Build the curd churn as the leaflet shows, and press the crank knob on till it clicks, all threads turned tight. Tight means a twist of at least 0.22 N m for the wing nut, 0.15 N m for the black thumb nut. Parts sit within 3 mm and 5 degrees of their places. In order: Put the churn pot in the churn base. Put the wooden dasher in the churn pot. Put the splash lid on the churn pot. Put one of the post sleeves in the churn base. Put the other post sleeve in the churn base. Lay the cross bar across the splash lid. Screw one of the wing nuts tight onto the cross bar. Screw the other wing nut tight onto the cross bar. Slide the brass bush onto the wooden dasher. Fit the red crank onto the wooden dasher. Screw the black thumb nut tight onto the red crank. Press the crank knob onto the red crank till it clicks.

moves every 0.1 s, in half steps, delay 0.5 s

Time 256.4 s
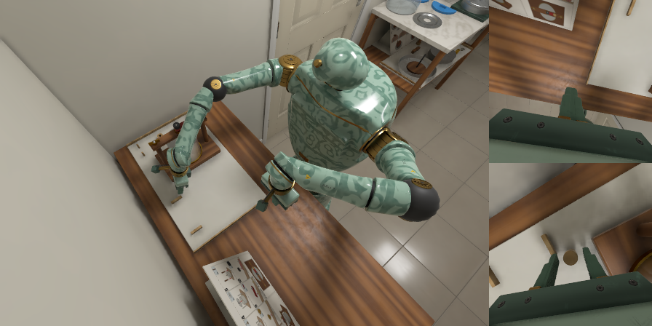C561 R424742357475596489462501592046e469671425 L521691320500600499441501580000e591632299

hold
R501474503500498500500
R504446506500494500500
R515428517500490500500e494450530
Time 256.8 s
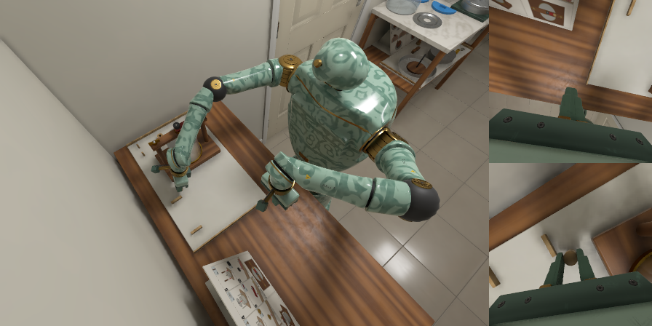C561 R424742357475596489463501593024e469670425 L521691320500600499441501580000e591632299

R525420530500488500500
R534416542501486498500
R543414553501482498500
R548416563503480499500
R548418572503480499500
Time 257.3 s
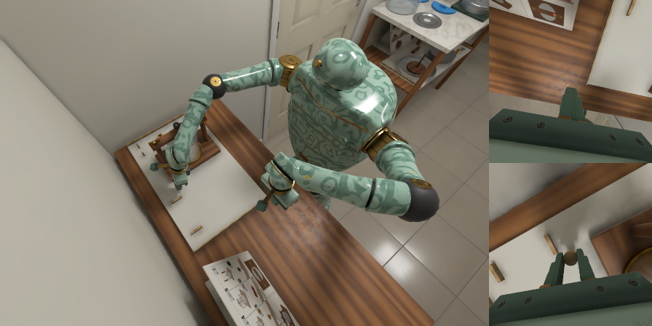C561 R424738357475596489461501592024e468667427 L521691320500600499441501580000e591632299

R540420575501480498500
R531420578501480498500e516466587
R520418582503480499500
R512420581503480499500
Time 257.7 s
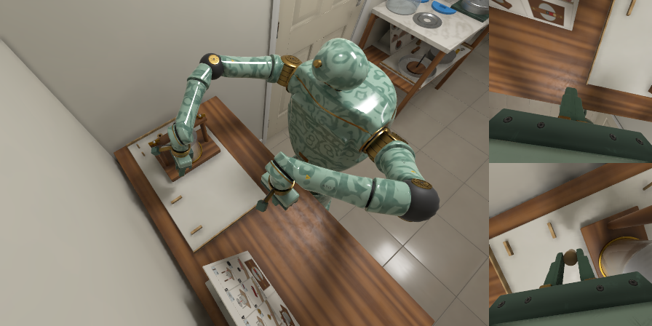C561 R432718365476596485450501587024e467654442 L521691320500600499441501580000e591632299

R502428579503480499500
R495438574503482499500
R494448567501484498500
R493464558501486498500
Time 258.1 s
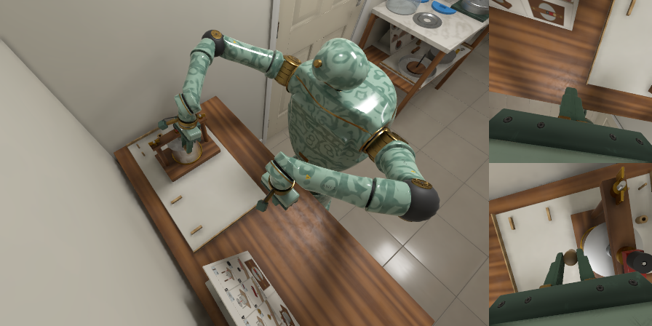C561 R440703379478596482439501579024e469646462 L521691320500600499441501580000e591632299

R496490542502490501500
R498510525502494501500
hold
hold
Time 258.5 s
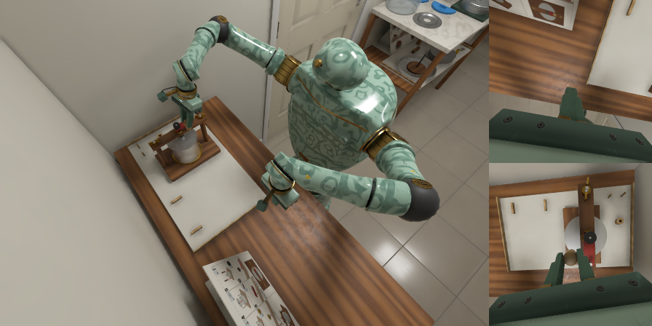C561 R441685399481596480427500568024e473644478 L521691320500600499441501580000e591632299

R502500501
hold
hold
R500504500
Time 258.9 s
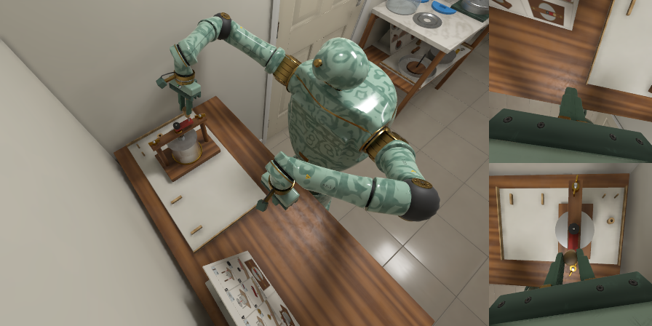C561 R441681408483596478422500562024e475647485 L521691320500600499441501580000e591632299

R501508498502500501500
R501510498
R503510499
R502510501
R500510500
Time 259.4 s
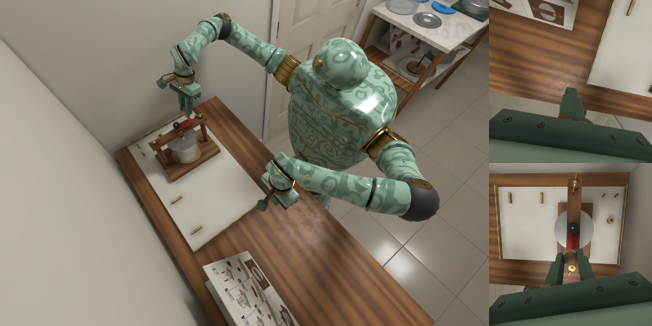C561 R440682408483596479421500562024e475647485 L521691320500600499441501580000e591632299

R500510500
R502510501
R502510501
R502508501
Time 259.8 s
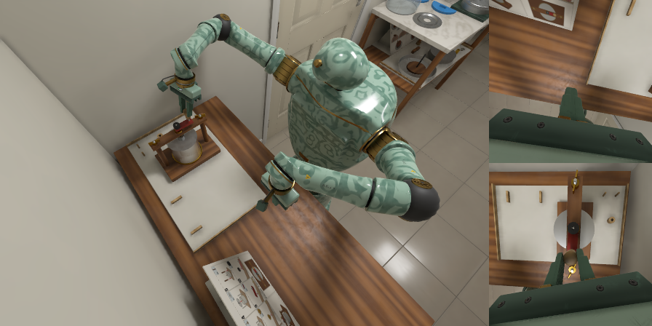C561 R440684408483596480421499562024e475648485 L521691320500600499441501580000e591632299

hold
hold
hold
R500502500
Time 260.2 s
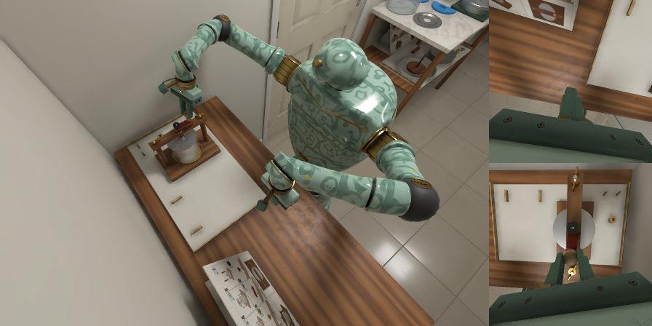C561 R440687408483596479421499562024e474649486 L521691320500600499441501580000e591632299

R500508500
R500510500
R499514502
R497516501501500498500
R497518501
hold
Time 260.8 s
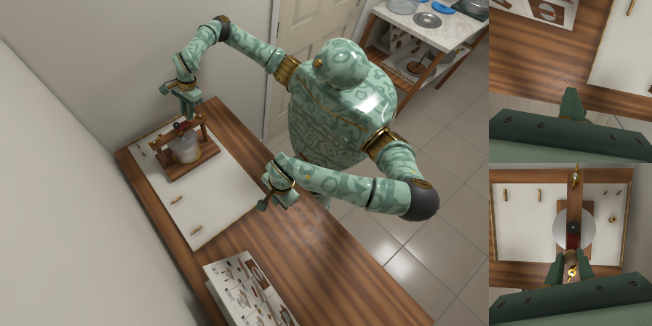C561 R440688408483596479421499562024e474650486 L521691320500600499441501580000e591632299

hold
hold
R497512501
R497506501
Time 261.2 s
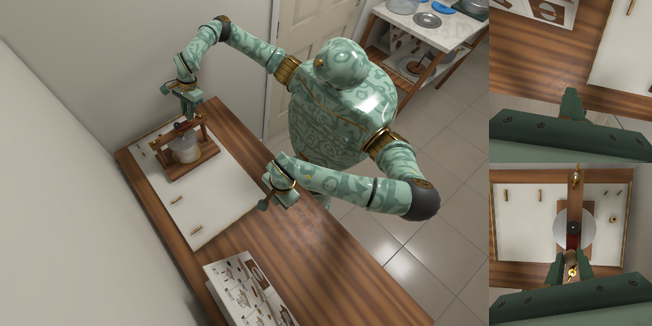C561 R441688408483596479421500562024e474650486 L522691320499600499441501580000e591632299

R496502500
R497500503
R498500504
R498500504
hold
